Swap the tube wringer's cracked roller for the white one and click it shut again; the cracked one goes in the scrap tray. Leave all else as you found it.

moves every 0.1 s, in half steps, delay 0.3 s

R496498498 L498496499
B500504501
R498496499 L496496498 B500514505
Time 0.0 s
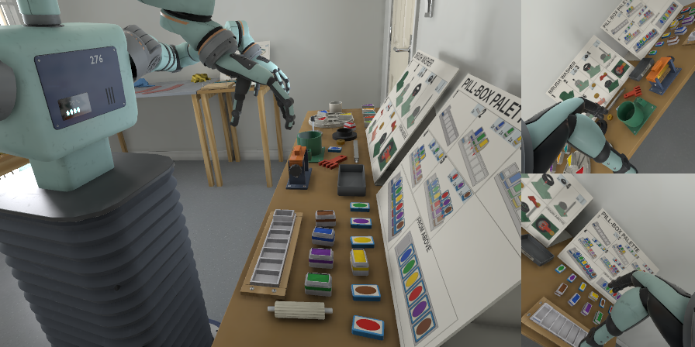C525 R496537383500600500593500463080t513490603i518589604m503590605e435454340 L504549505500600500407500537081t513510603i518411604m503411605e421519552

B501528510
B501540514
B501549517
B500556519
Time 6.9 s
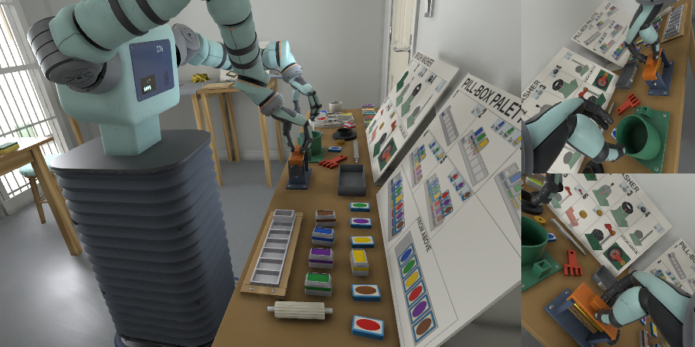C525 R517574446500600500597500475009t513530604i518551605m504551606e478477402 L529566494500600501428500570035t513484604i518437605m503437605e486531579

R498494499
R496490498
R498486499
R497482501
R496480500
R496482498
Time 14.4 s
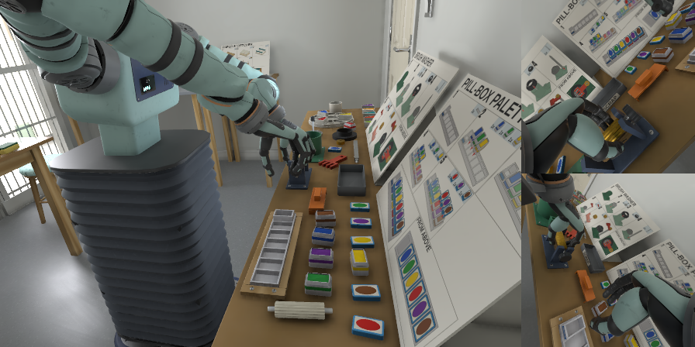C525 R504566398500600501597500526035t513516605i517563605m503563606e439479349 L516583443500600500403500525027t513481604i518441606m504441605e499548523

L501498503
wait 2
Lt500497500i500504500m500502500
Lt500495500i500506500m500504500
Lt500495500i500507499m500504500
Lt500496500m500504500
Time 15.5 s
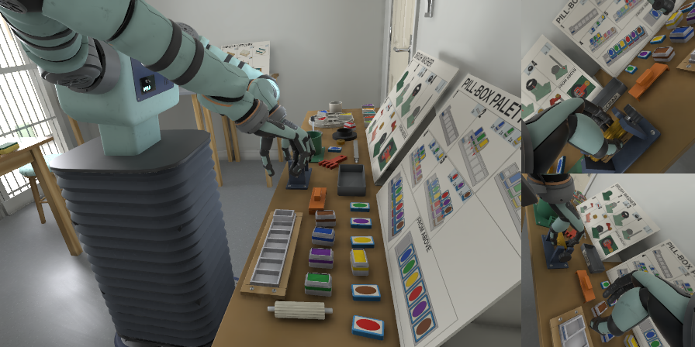C525 R504566398500600501597500526035t513516605i517563605m503563606e439479349 L516583443500600500403500525020t513477605i518445605m503445606e499548524

Lt502480493i499514495
L499488502m500506498
L499478502t502482494i500514495
L498466504
L498458504
L497458501
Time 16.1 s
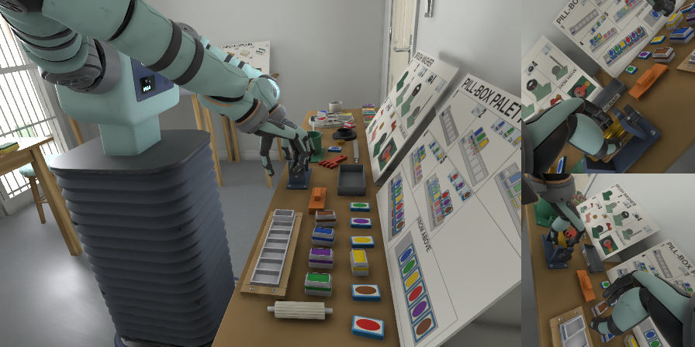C525 R504566398500600501597500526035t513516605i517563605m503563606e439479349 L516581443500600500403500525017t513475604i518446605m503445605e500548523

L497464501
L497478501
hold
hold
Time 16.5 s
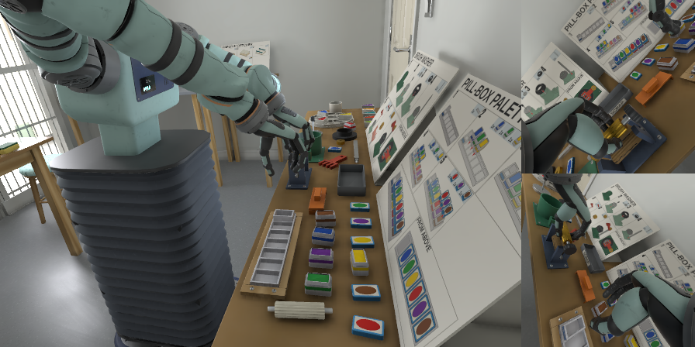C525 R504566398500600501597500526035t513516605i517563605m503563606e439479349 L516573443500600500403500525017t513475604i518446605m503445605e501545522

hold
R503498524498504499500 L501480512500506500500t502483494i499513496m500505498e509486514
R509498548498510499500 L504468527500514500500t502484495i499512497m500504499e514478533
R517496575500518500500 L513468557500520500500t502485496i499511497
R524496596500528500500 L520474585500526500500t502486496
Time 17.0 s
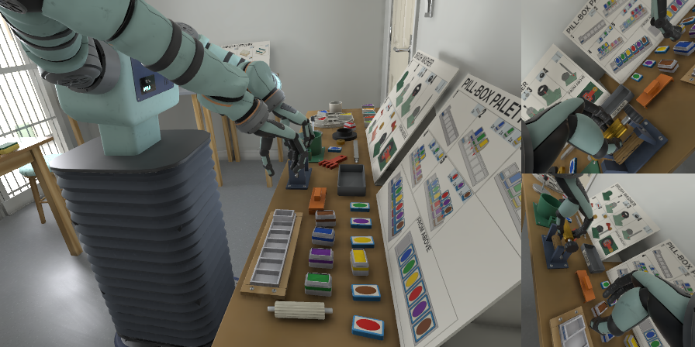C525 R504566398500600501597500526035t513516605i517563605m503563606e439479349 L516573443500600500403500525017t513475604i519446605m503445605e501545522

R525496606500534500500 L524482601500528500500
R524496605500536500500 L524490605500528500500t501487496i499510497
R523498603498534499500 L524494605500530500500
R523504603499530497500e576506613 L523496603500530500500
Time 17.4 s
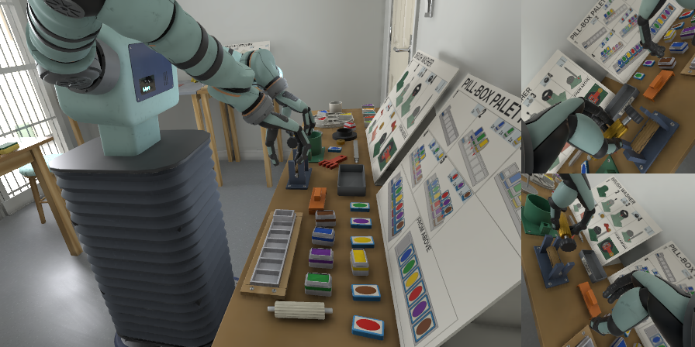C525 R508566412500600500599500512035t513516605i517563605m503563606e453481357 L519567454500600500408500540017t513475604i518446606m503445605e503541537

R519514592501528498500e561514607 L523496598500528500500
R515528574501524498500e546532588 L522496595500524500500t502487496
R509546543500512500500 L517498575502516501500
R503556515 L511494547500510500500
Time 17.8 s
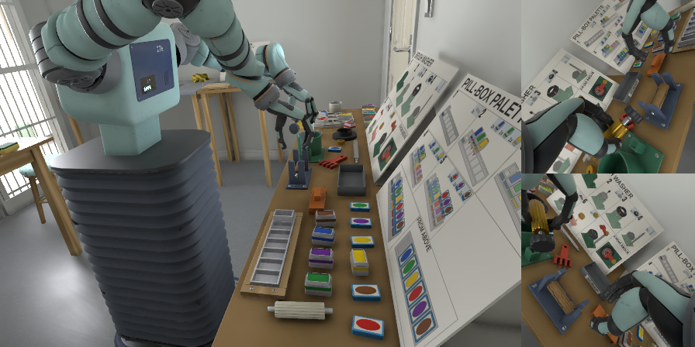C525 R514567436499600500599501486035t513516605i517563605m503563606e472483379 L525566477500600500420500559017t512475604i518446606m503445605e495536564

R498562499501500498500 L505494521
R497560494 L500496504
R497544496
R498528499
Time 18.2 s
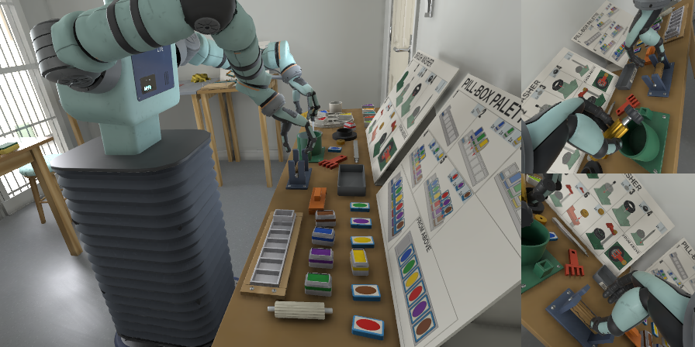C525 R517577447499600500597501475035t513516605i517563605m503563606e479491392 L529566494500600499429501570017t513475604i518446606m503445605e486530579

R497512501
hold
hold
Rt500503500i500497500m500496500
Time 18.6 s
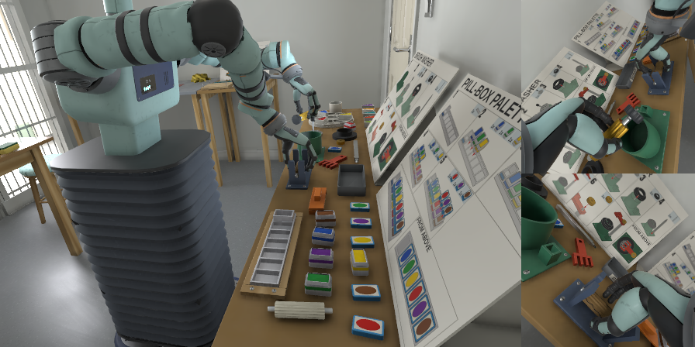C525 R517588446499600500597501475035t513516605i517563605m503563606e481499394 L529566495500600499429500570017t513476604i518446606m503445605e485530580

Rt500504499m500498499
Rt500509499i500495499m500497499
Rt500501500i500499500
Rt500504500i500497500m500498500
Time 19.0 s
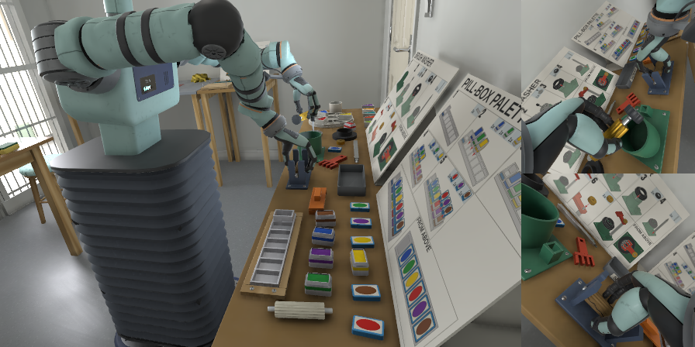C525 R517588447500600500597500475032t513517605i517561605m503561606e481499394 L529566495500600500429500570017t513476604i518446606m503445605e485530580

Rt500498500i500501500m500499500
hold
Rt500498500i500501500
hold
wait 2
